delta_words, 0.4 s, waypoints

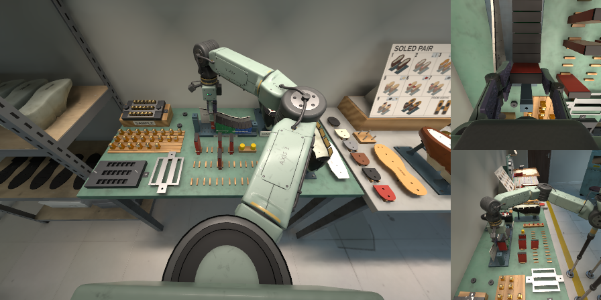R -62 425 571, 0 100 0, 1 0 -100, 50. Base. Head 1 50. Camera 544, 0 77 64, 100 0 0

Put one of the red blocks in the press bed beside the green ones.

R right 2 down 6 tipaway 0 close 5 B500500500
